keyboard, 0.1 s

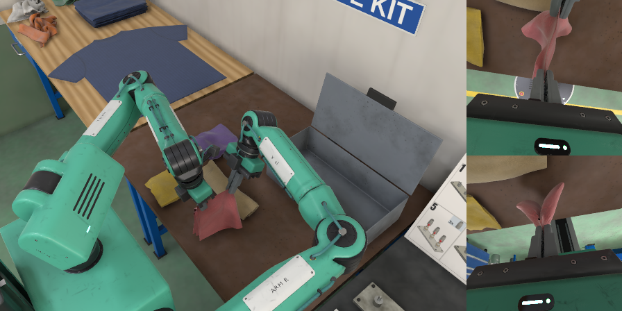R -22 854 707, -36 89 -29, 61 0 -79, 2. L -103 852 648, 14 99 10, 61 -1 -79, 3. Base. Camera 1012, -1 71 70, 100 2 0

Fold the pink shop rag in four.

R> a8 f4 w7 x2 L> a8 f4 w7 x3
